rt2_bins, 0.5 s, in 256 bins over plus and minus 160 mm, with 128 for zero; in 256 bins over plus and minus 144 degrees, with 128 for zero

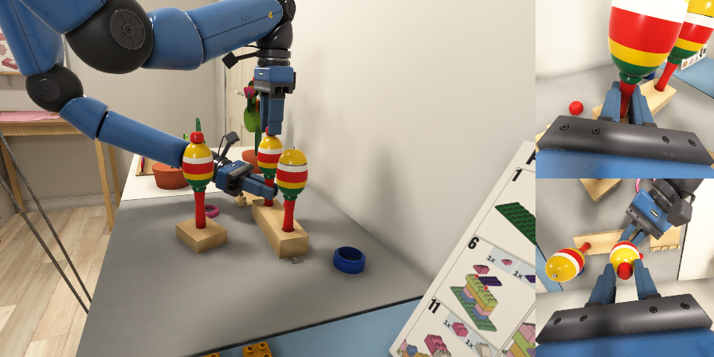R 557 67 225, 0 0 -100, -8 100 0, 32. L 563 64 78, 72 -67 -19, -69 -73 0, 18. Base. Camera 347 -536 339, 31 89 -34, 95 -31 4

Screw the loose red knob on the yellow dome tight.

0 128 128 129 128 128 185 169 128 128 128 128 128 128 255 128 128 128
